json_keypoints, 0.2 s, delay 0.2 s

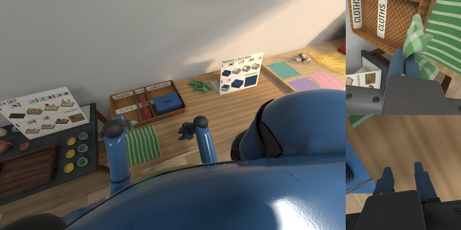R 341 -168 871, 18 38 -91, 94 -34 4, 36. L 485 129 993, 57 0 -82, -82 0 -57, 6. Base. Camera 94 -24 1597, 49 -18 -85, -35 -94 0
{"right": {"points": [319.1, -213.6, 979.8, 314.9, -158.4, 869.8, 367.2, -177.6, 872.2]}, "left": {"points": [416.0, 129.1, 1091.6, 474.2, 129.0, 985.8, 495.8, 129.0, 1001.0]}, "base": [0.0, 0.0, 0.000]}

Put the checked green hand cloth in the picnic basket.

{"right": {"points": [329.1, -208.4, 976.3, 317.9, -133.5, 878.7, 375.0, -147.5, 879.1]}, "left": {"points": [416.1, 129.1, 1091.5, 476.9, 129.0, 987.6, 493.3, 129.0, 999.1]}, "base": [0.0, -0.1, 0.000]}
